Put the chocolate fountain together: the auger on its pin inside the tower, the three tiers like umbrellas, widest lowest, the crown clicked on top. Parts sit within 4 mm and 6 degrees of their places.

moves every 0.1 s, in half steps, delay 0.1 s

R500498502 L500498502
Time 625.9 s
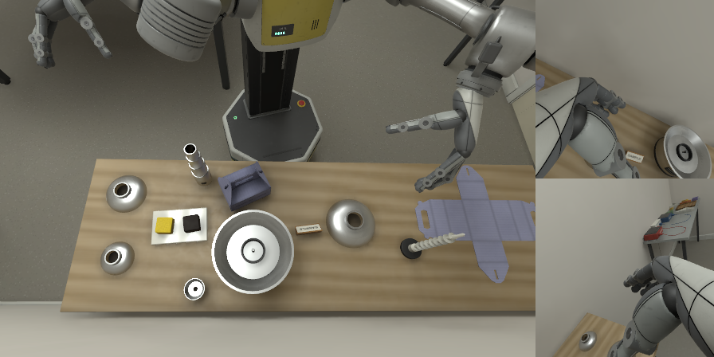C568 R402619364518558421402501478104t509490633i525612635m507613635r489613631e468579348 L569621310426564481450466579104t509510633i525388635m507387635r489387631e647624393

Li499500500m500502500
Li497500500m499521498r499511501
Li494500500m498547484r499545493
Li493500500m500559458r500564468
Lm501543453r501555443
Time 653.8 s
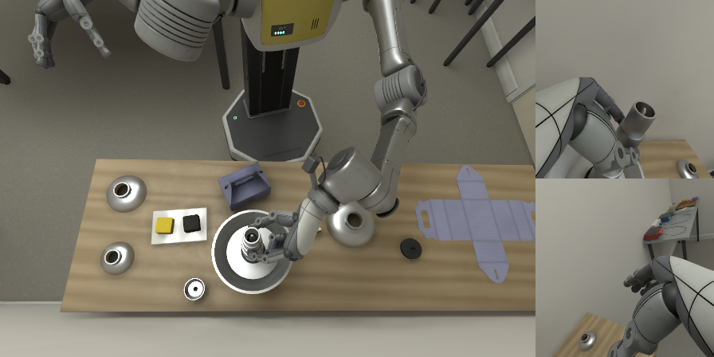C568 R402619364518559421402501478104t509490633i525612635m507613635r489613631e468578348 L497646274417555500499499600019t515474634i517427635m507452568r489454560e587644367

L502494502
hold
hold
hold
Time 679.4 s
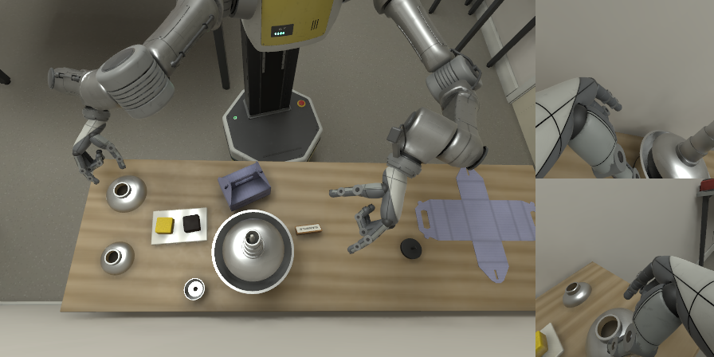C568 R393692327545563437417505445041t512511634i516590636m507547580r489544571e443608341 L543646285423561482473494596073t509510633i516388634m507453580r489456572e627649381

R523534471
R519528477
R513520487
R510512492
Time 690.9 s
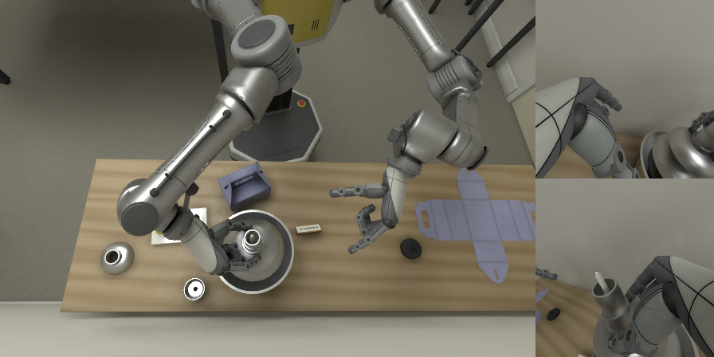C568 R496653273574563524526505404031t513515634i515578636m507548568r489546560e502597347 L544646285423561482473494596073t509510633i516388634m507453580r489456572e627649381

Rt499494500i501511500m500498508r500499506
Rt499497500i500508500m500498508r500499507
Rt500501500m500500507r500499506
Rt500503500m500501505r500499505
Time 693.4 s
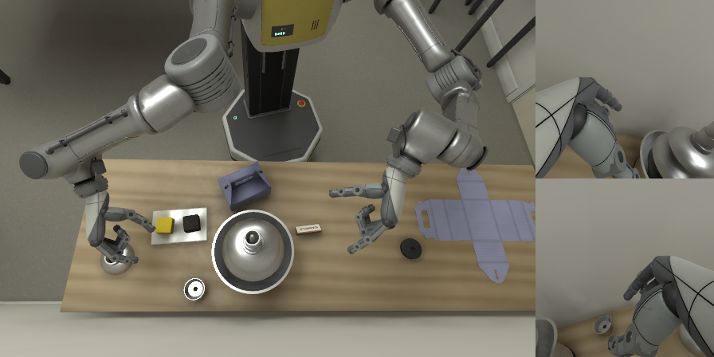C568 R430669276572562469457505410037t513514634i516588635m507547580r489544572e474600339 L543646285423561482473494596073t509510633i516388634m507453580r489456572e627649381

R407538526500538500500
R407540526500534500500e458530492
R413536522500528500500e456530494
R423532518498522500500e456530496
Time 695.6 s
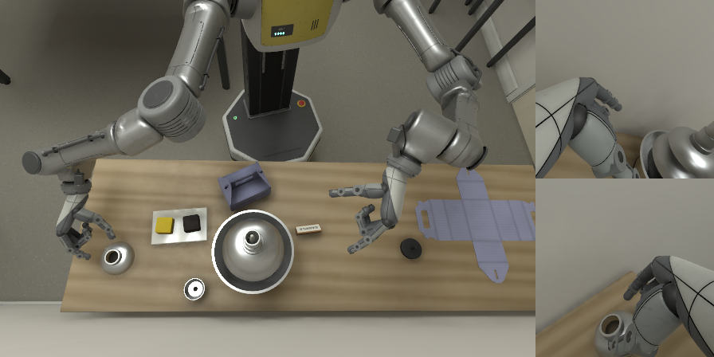C568 R395696277556561444426506433037t513514634i516588635m507547580r489544572e457623336 L544646285423561482473494596073t509510633i516388634m507453580r489456572e627649381

R521526483
R515514489500500500500
R508508494
R504502500
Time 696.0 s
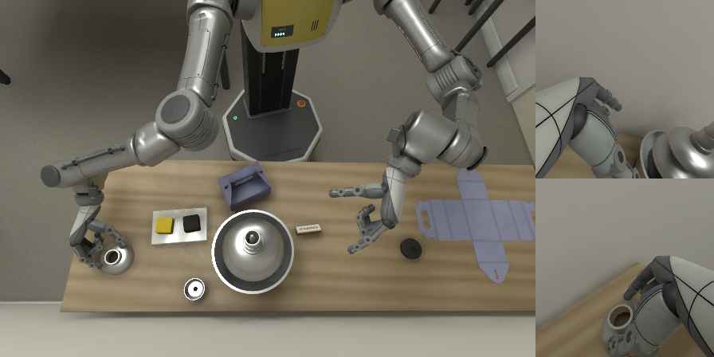C568 R399702273556560443426506433037t513514634i516588635m507547580r489544572e462631335 L543646285423561482473494596073t509510633i516388634m507453580r489456572e627649380

hold
R502496502
hold
Ri500499500
Rt500503500i500496500
Rt500504500i500495500
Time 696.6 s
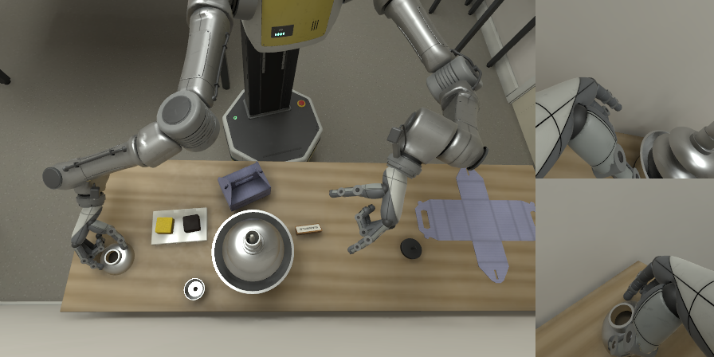C568 R400703272556561443426506433037t513514634i516587635m507547580r489544572e462631335 L544646285423561482473494596073t509510633i516388634m507453580r489456572e627649381

Ri500495500
Ri500495500
Rt500502500i500495500
Rt500502500i500495500
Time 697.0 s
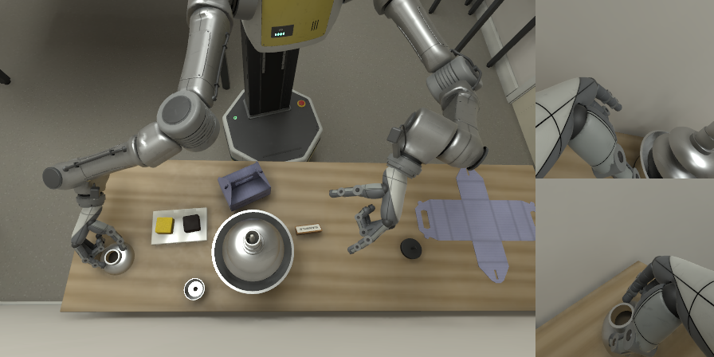C568 R400702272556561443426506433030t513517634i516581635m507547580r489544572e462631335 L544646285423561482473494596073t509510633i516388634m507453580r489456572e627649380

Rt500503500i500495500
Rt501503500i500496500
Rt501504500i500495500
Ri500501500
Rt500505500i501495499m500500499r500500499
Rt501513498i502487497m500500497r500500497
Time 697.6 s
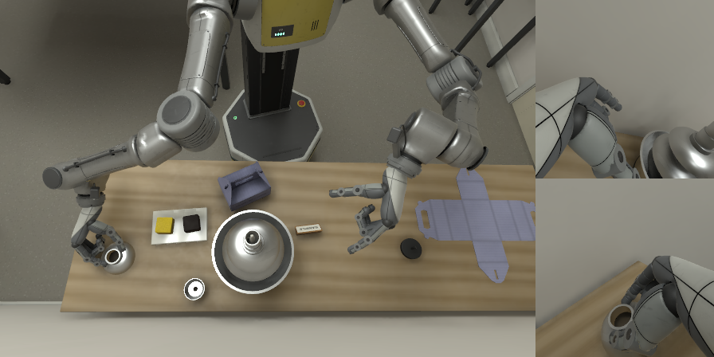C568 R400702272556561443426506433025t514520634i516576636m507547580r489544572e462631335 L544646285423561482473494596073t509510633i516388634m507453580r489456572e627649380

Rt501520496i503478494m500500496
Rt501520495r500500497
Rt501522495i502479494m500500497r500500497
Rt501522495m500500497r500500497
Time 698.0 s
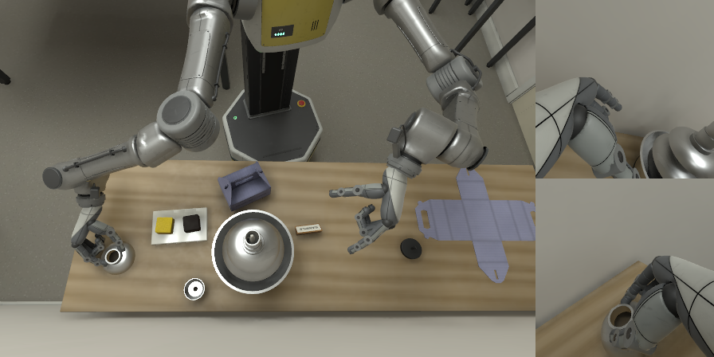C568 R400703272556561443426506433022t514522634i517574635m507547577r489544569e462631335 L544646285423561482473494596073t509510633i516388634m507453580r489456572e627649380

Rt501521495m500500497r500500497
Rt502521495m500500497r500500497
Rt501522495m500500497r500501497
R502490502t501522495m500500497r500501497
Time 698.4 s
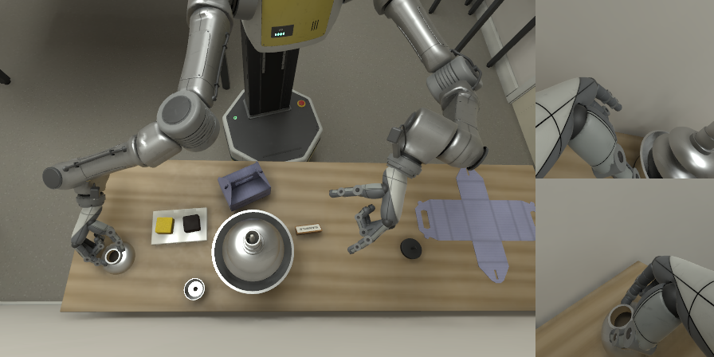C568 R400702272556561443426506433022t514522634i516574635m507547573r489544565e462631335 L544646285423561482473494596073t509510633i516388634m507453580r489456572e627649380

R502480502t501522495m500500497
R508460502500496500500t501522495m500500497r500501498
R520438503500492500500t501522495m500501498
R538422502500486500500t501522495m500501498r500501499e524450501
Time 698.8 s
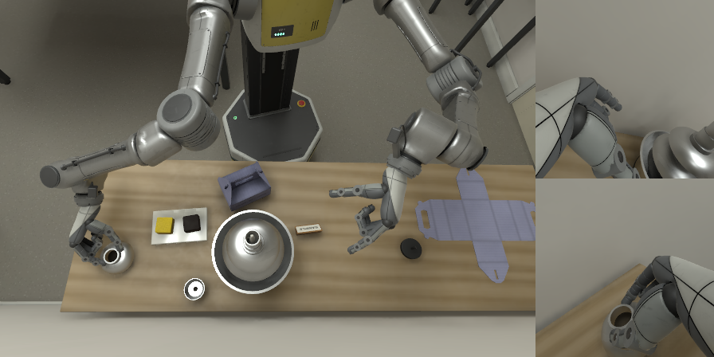C568 R400699272556561444426506433022t514522634i516574635m507547569r489545562e463629335 L543646285423561482473494596073t509510633i516388634m507453580r489456572e627649380

R554414501500480500500t501522495r500501499e528442503
R564412501500476500500t501522495e532442506
R570416501500474500500t501522495
R574418502500470500500t501522495
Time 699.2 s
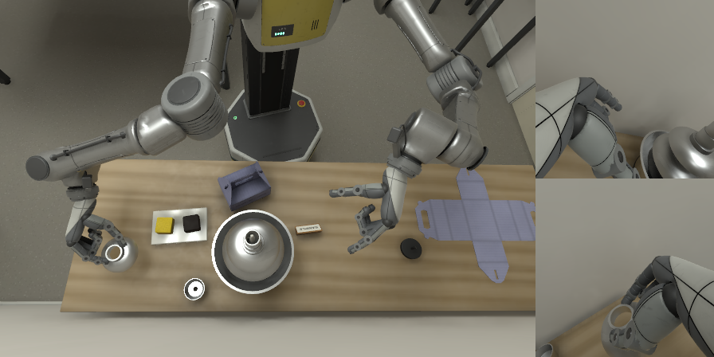C568 R411682272563561451435506424023t514522634i516574635m507548568r489546560e469617336 L544646285423561482473494596073t509510633i516388634m507453580r489456572e627649381

R578420502500466500500t501522495
R578420500500466498500t501522495
R578420498500464498500t501522495
R576418498498462500500t501522495e515456513
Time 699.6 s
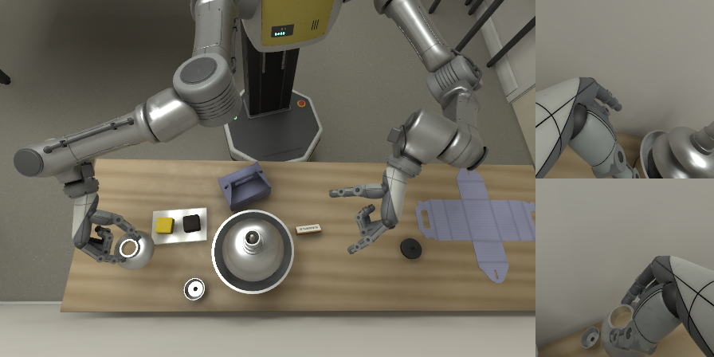C568 R427665273572561466454506412023t514522634i516574635m507548567r489546560e476607338 L544646285423561482473494596073t509510633i516388634m507453580r489456572e627649381

R576416498498462500500t501522495
R572414497500462498500t501522495
R570414497500464498500t501522495
R572414497500464500500t501522495
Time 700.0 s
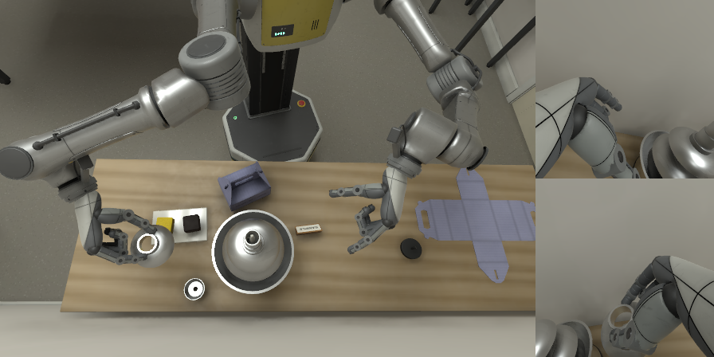C568 R443648273578561486479505402023t514522634i516574635m507548567r489546560e480598341 L544646285423561482473494596073t509510633i516388634m507453580r489456572e627649381

R574414498500466500500t500522495
R580420498500468498500t500522495
R584428500500470498500t500522495e515470515
R588434502498474498500t500522495
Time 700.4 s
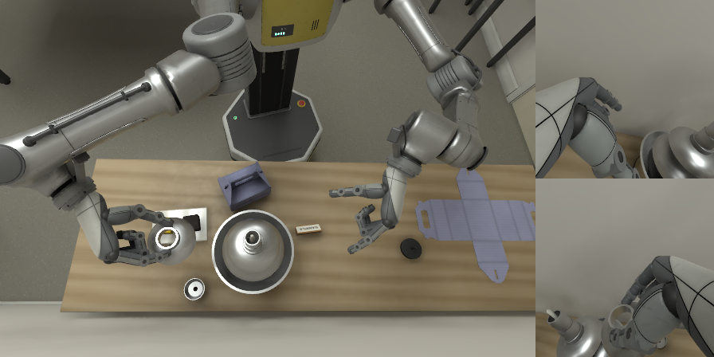C568 R459631272579561507504506400023t514522634i516574635m507548567r489546560e483591344 L544646285423561482473494596073t509510633i516388634m507453580r489456572e627649381

R590440504498476500500t500522495
R590454504500480500500t500522495
R586464504500484498500t500522495
R576480504500490498500t500522495
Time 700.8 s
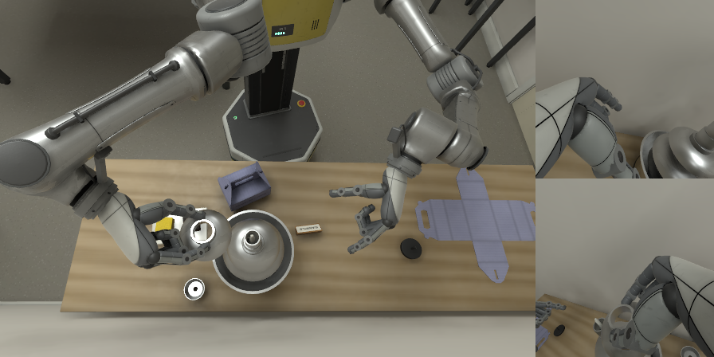C568 R477619273577561520521506402023t514522634i516574635m507548567r489546560e490586347 L544646285423561482473494596073t509510633i516388634m507453580r489456572e627649381

R564494505t500522495e535500512
R552506504t500522495
R540514504t500522495
R526514503t500522495
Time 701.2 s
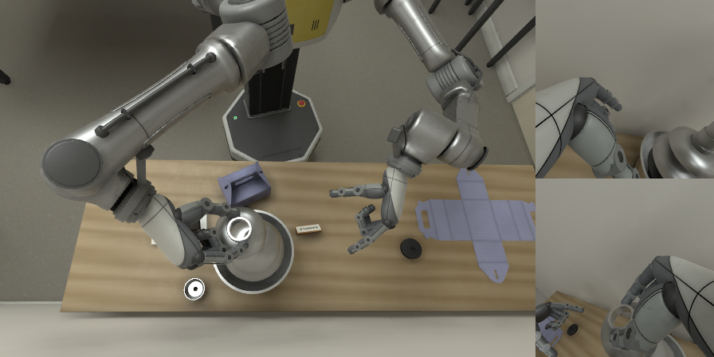C568 R491617273576560524526506404023t514522634i516574635m507548567r489546560e498585351 L544646285423561482473494596073t509510633i516388634m507453580r489456572e627649381

R514512503t500522495
R506506502t500522495
Rt500522495
R500498504t500522495
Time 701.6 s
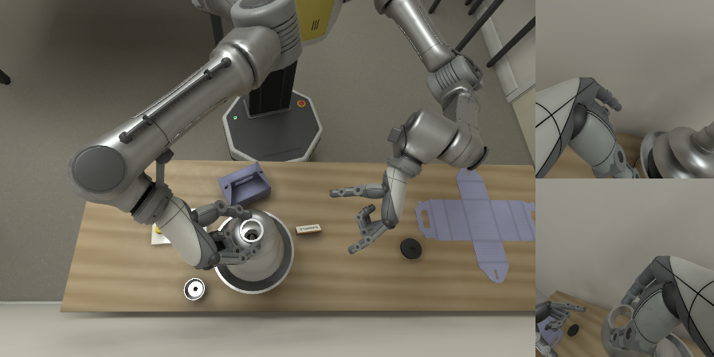C568 R495620273576560524526506404023t514522634i516574635m507548567r489546560e502586351 L544646285423561482473494596073t509510633i516388634m507453580r489456572e627649381

Rt500522495
Rt499522495
Rt499522495
R500506502t499522495
R500516502t499522495
R500528502498498502500t499522494
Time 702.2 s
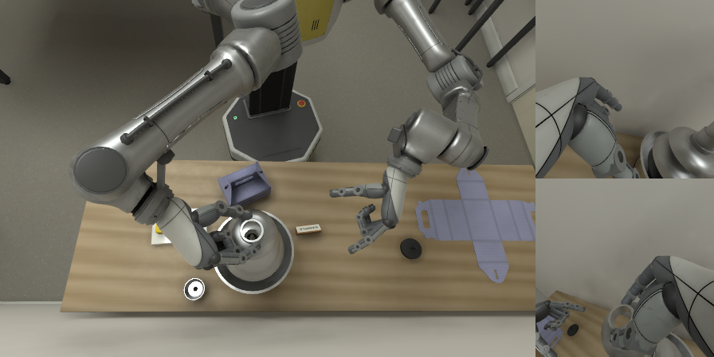C568 R495622273576560524526506404023t514522634i516574635m507548567r489546560e502587351 L544646285423561482473494596073t509510633i516388634m507453580r489456572e627649381

R500536502t499522494
R500536502t499522495
R500528504t499521495
R500518504t499521495
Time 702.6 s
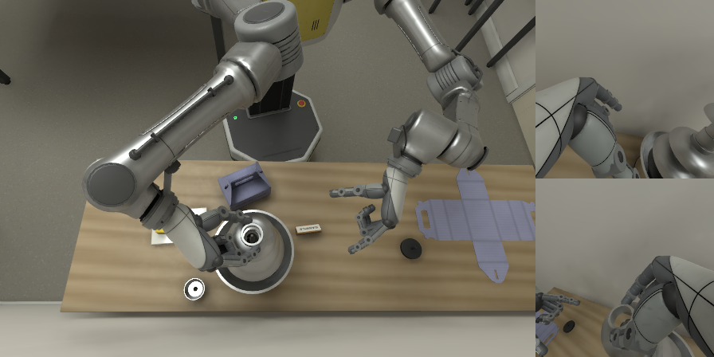C568 R495629273576561524527505404023t514522634i516574635m507548567r489546560e503591350 L544646285423561482473494596073t509510633i516388634m507453580r489456572e627649381

R500510504t499522495
Rt499522495
Rt499522495
Rt499522495
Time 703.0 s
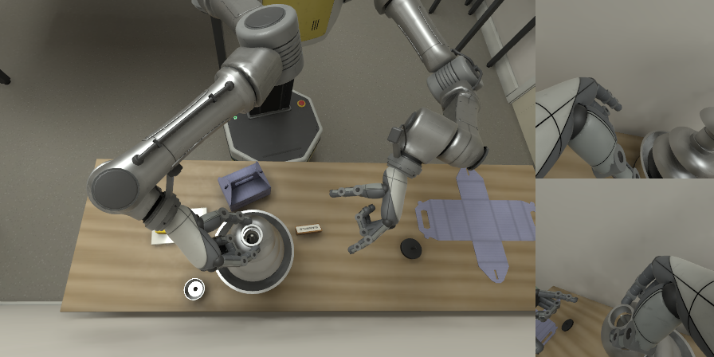C568 R495631273575561524527505404023t514522634i516574635m507548567r489546560e503592349 L544646285423561482473494596073t509510633i516388634m507453580r489456572e627649381

Rt499522495
Rt499522495i504479494
R502500502t499522495
R502504502502502500500t498522495
R502508500t498522495
R500510502t498522495
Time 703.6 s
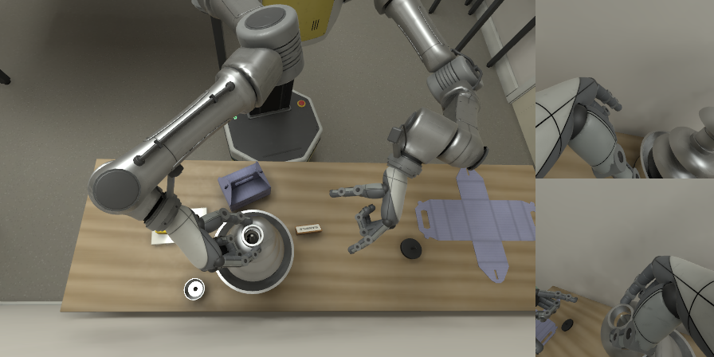C568 R496632273576561524526506404023t514522634i518574635m507548567r489546560e503593349 L544646285423561482473494596073t509510633i516388634m507453580r489456572e627649381

R500510502t499522495e492502496
R500510502t499522495e492504496
R500508504t499522495e496510494
R500508504500500500500t499522494
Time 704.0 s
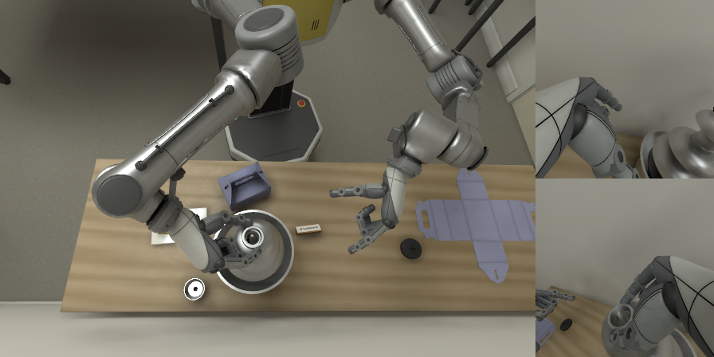C568 R496634273576561524526506404023t514522634i518574635m507548567r489546560e503593349 L544646285423561482473494596073t509510633i516388634m507453580r489456572e627649381

R502508502t499522494
R502510502t499522495
R500510504t499522495
R500508504t499522495
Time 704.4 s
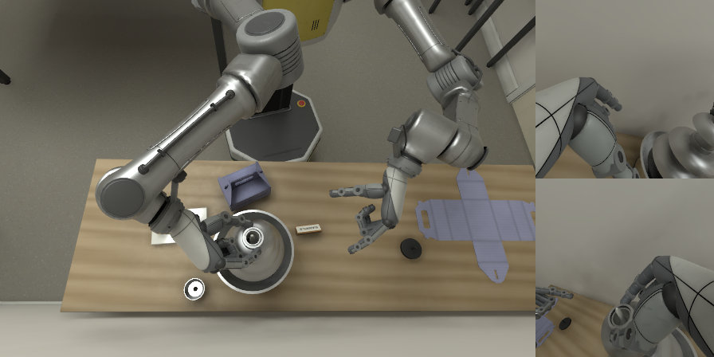C568 R496637273576561524526506404023t514522634i518574635m507548567r489546560e503594348 L544646285423561482473494596073t509510633i516388634m507453580r489456572e627649381

R500508502t499522495
R500508502t499522495
R500510502t499522495i502480494
R500510504t500522495
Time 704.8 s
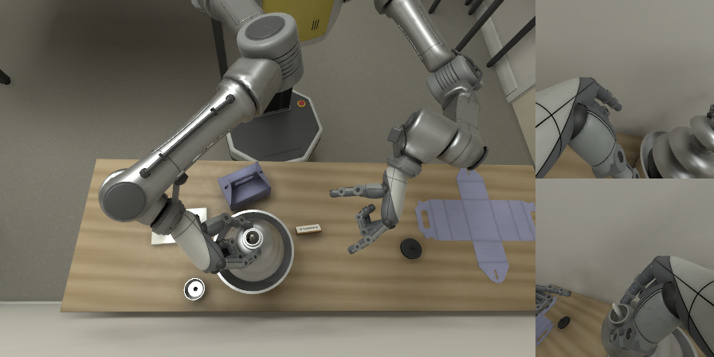C568 R496639273576561524526506404023t514522634i518574635m507548567r489546560e504596348 L544646285423561482473494596073t509510633i516388634m507453580r489456572e627649381

R500510504t500522495
R502508504t500522495
R502506502t500522495
Rt500522495
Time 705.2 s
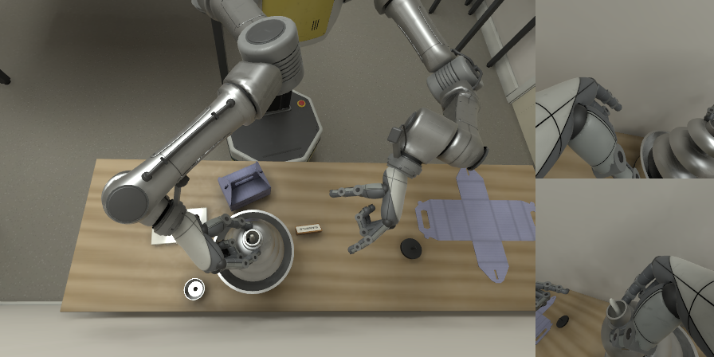C568 R496642273576561524526506404023t514522634i517574635m507548567r489546560e504597347 L544646285423561482473494596073t509510633i516388634m507453580r489456572e627649381

Rt500522495
Rt500522495
Rt500522495
Rt500513497i501488497
Rt500502500i500498500
Rt500499500i500501500
hold
Rt500500499i500501500
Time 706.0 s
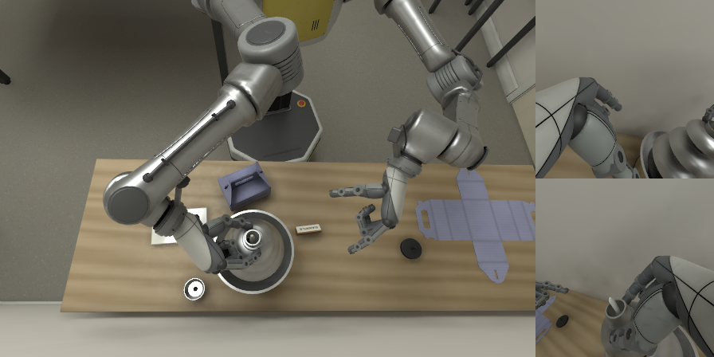C568 R496642273576561524526506404025t514520634i517576635m507548567r489546560e504597347 L544646285423561482473494596073t509510633i516388634m507453580r489456572e627649381

Rt500499500
Rt499497500i500504500
Rt499494500i500508500m500499505r500498504
Rt499496500m500498508r500499506
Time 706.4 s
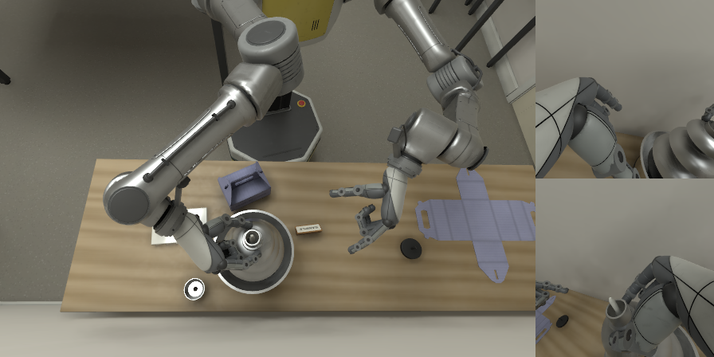C568 R496642273576561524526506404029t513518634i517578635m507548568r489546560e504597347 L544646285423561482473494596073t509510633i516388634m507453580r489456572e627649381

Rt500499500i499505500m500498508r500499507
Rm500500507r500499506
Rm500501505r500499505
Ri500501500
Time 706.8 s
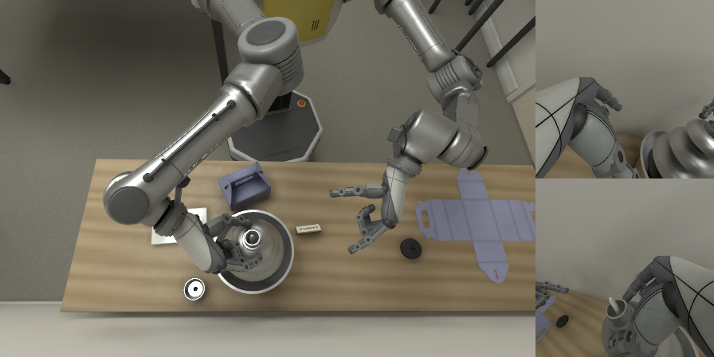C568 R496642273576561524526506404033t513516634i516584635m507547577r489544568e504597347 L544646285423561482473494596073t509510633i516388634m507453580r489456572e627649381

hold
Rr500500501
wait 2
R488496499m500500501
R476494497
R460490492
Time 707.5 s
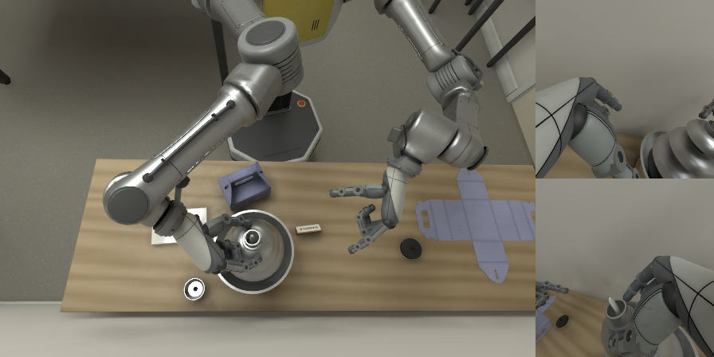C568 R495642273576561524526506404034t513516634i516585635m507547580r489544571e503597347 L544646285423561482473494596073t509510633i516388634m507453580r489456572e627649381

R451490488
R435496485500508500500
R423510486500516498500t500498500i500502500e451510484
R414530492498526498500t499494500i500506500e457512484
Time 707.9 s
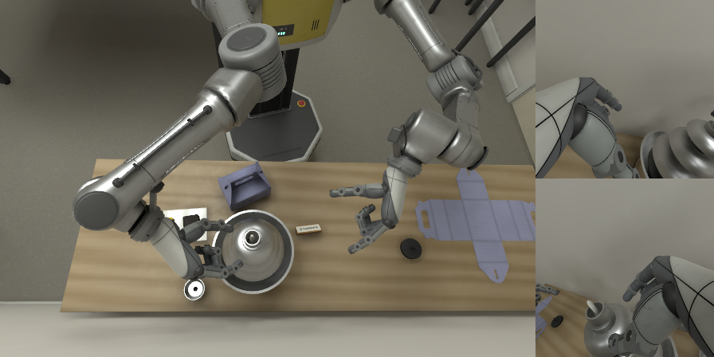C568 R484641270576561523524506403034t513516634i516585635m507547580r489544571e495598344 L544646285423561482473494596073t509510633i516388634m507453580r489456572e627649381

R410546494498534500500i500506500
R418558494500538500500
R430564495500538500500
R440572495498538500500
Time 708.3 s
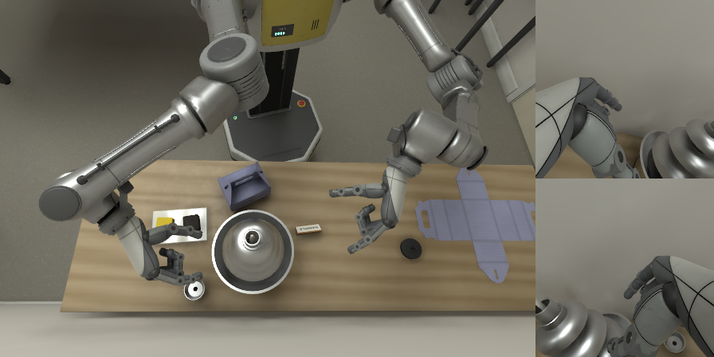C568 R466650267580560505502506400042t512511634i516591635m507547580r489544571e488601341 L544646285423561482473494596073t509510633i516388634m507453580r489456572e627649381

R448574494498538500500e502538492
R452580492500540500500e502540492
R456582490500538500500e504546492
R458582492500532500500e500550492
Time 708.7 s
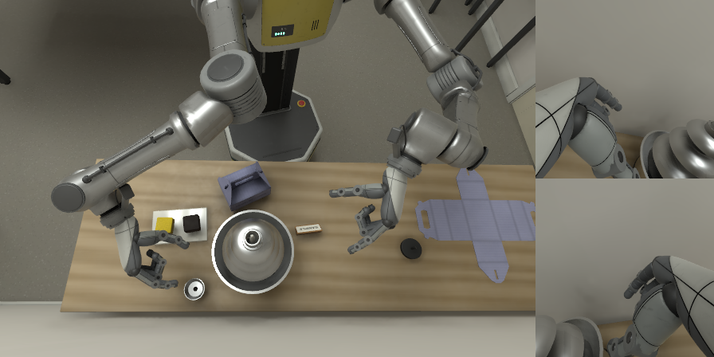C568 R454666264579559482474505404043t512510634i516591635m507547580r489544571e487609339 L544646285423561482473494596073t509510633i516388634m507453580r489456572e627649381

R462576492500526500500e492548492
R468566490498520500500
R474556491498514502500
R482546493500508502500
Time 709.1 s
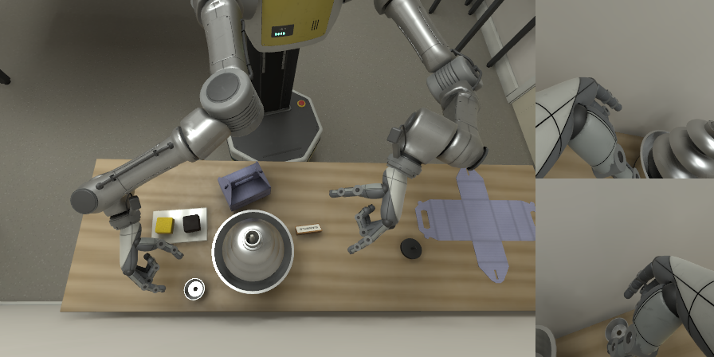C568 R445683261574558467456505411043t512510634i516591635m507547580r489544571e485618337 L544646285423561482473494596073t509510633i516388634m507453580r489456572e627649381

R488536495
R496522498
R500512500
R502504500
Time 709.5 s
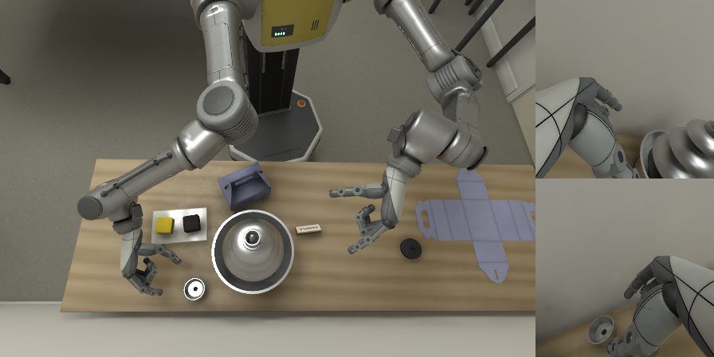C568 R442692259573559464453505412043t512510634i516591635m507547580r489544571e483625336 L543646285423561482473494596073t509510633i516388634m507453580r489456572e627649381

hold
R502496502
hold
hold
hold
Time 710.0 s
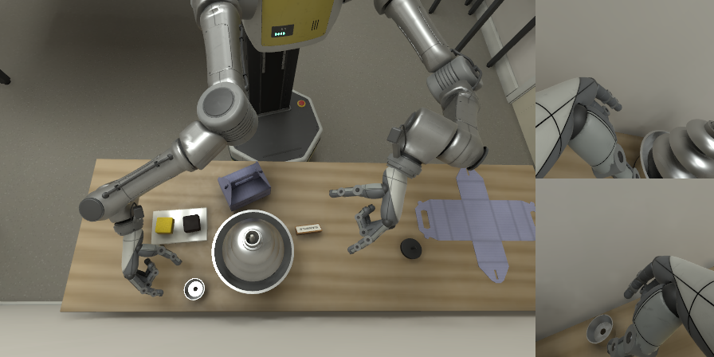C568 R442692259572559464452505412043t512510634i516591635m507547580r489544571e483625336 L544646285423561482473494596073t509510633i516388634m507453580r489456572e627649381

R510504498
R518512495
R531526487e522536503
R541536484e526546505
R545542482e528544507
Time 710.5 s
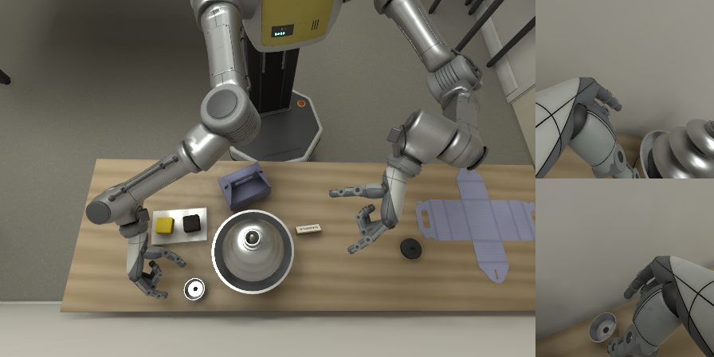C568 R446695257572559464452505412043t512510634i516591635m507547580r489544571e485629337 L544646285423561482473494596073t509510633i516388634m507453580r489456572e627649381

R539540484e516534505
R533532488
R524526491
R518514495
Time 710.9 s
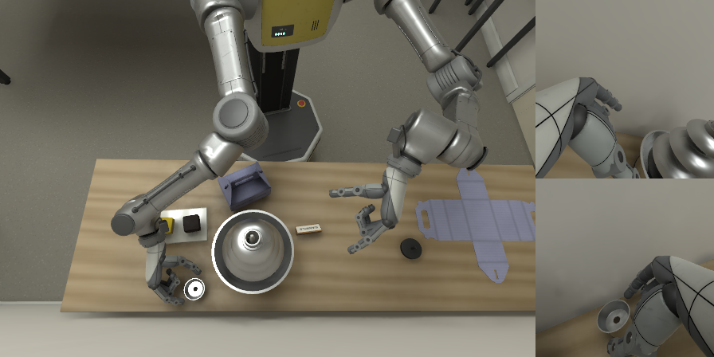C568 R454704253573559464453505412043t512510634i516591635m507547580r489544571e489635338 L544646285423561482473494596073t509510633i516388634m507453580r489456572e627649380

R512508499
hold
hold
R500498502
